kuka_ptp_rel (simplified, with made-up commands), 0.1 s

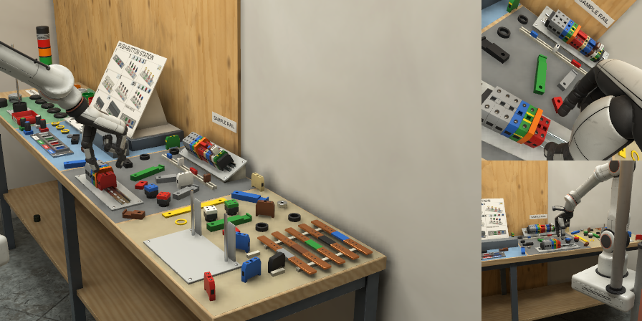R joints 11 -7 131 -27 25 25, 542 -104 868, 0 2 -100, 90 -43 -1, 31, tips 19 30 177, 21 101 178, 9 64 89, -14 62 79, -32 60 72. Torso joints 379. Base. Camera -708 -1437 1532, 77 53 -34, 57 -82 0

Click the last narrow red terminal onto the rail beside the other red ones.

PTP_REL {A1 1.84, A2 -1.51, A3 -0.26, A4 -0.71, A5 1.97, A6 0.49}
GRIP(40.3)
SET_thumb({thumb_x -0.1, thumb_y -1.2, thumb_z 0.0})
SET_middle({middle_x 0.0, middle_y 1.0, middle_z 1.0})
SET_ring({ring_x 0.0, ring_y 1.0, ring_z -1.0})
SET_little({little_x 0.4, little_y -1.9, little_z 1.0})
